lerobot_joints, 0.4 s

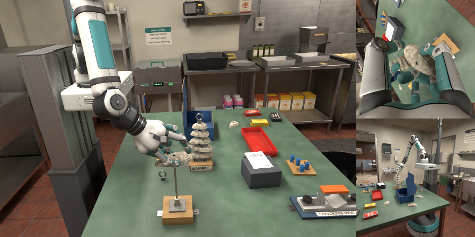R joints 64 30 126 66 44 73, 388 -313 236, 59 24 -77, -80 32 -52, 51, tips 0 -49 147, 29 -11 148, -13 -17 93, -19 23 148, -47 -15 147. Torso joints 888. Base. Camera 441 -932 633, -5 91 -41, 100 3 -5
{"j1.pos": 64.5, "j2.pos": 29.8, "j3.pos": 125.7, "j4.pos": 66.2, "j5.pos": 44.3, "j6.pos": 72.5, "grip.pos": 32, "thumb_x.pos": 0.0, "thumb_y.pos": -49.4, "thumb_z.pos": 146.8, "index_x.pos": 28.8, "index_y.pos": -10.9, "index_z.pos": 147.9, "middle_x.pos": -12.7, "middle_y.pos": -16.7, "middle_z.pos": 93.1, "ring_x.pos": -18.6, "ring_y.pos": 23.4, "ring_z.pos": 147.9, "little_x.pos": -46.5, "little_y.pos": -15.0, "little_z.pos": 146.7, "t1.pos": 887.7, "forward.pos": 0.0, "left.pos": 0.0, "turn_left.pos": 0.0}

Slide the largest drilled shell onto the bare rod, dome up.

{"j1.pos": 64.6, "j2.pos": 32.5, "j3.pos": 125.2, "j4.pos": 68.5, "j5.pos": 43.5, "j6.pos": 69.4, "grip.pos": 23, "thumb_x.pos": 0.0, "thumb_y.pos": -49.9, "thumb_z.pos": 147.0, "index_x.pos": 18.7, "index_y.pos": -4.9, "index_z.pos": 143.9, "middle_x.pos": -12.6, "middle_y.pos": -16.6, "middle_z.pos": 93.1, "ring_x.pos": -10.7, "ring_y.pos": 15.6, "ring_z.pos": 143.5, "little_x.pos": -47.0, "little_y.pos": -15.5, "little_z.pos": 147.1, "t1.pos": 887.8, "forward.pos": 0.0, "left.pos": 0.0, "turn_left.pos": 0.0}
